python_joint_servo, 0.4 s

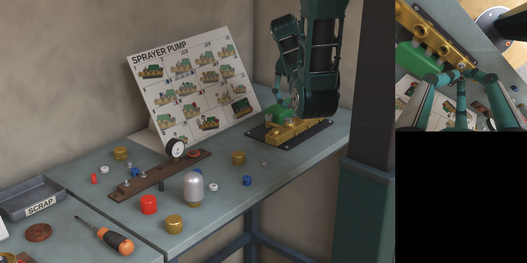R joints 35 -5 122 -24 -85 -146, 308 -212 120, 0 0 -100, -28 96 0, 10, tips 0 -12 152, 11 6 152, -13 7 152. Torso joints 811. Base. Camera -550 897 707, 68 -59 -44, -67 -74 -3
arm.servo_j([0.608, -0.089, 2.135, -0.413, -1.477, -2.546])
arm.gripper.move(0.010)
arm.move_thumb(0.000, -0.012, 0.152)
arm.move_index(0.011, 0.006, 0.152)
arm.move_middle(-0.013, 0.007, 0.152)
torso.move(0.811)
base.move(0.000, 0.000, 0.000)

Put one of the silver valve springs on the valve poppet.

arm.servo_j([0.605, -0.106, 2.084, -0.421, -1.414, -2.516])
arm.gripper.move(0.000)
arm.move_thumb(0.000, -0.005, 0.149)
arm.move_index(0.000, 0.000, 0.146)
arm.move_middle(-0.003, 0.001, 0.147)
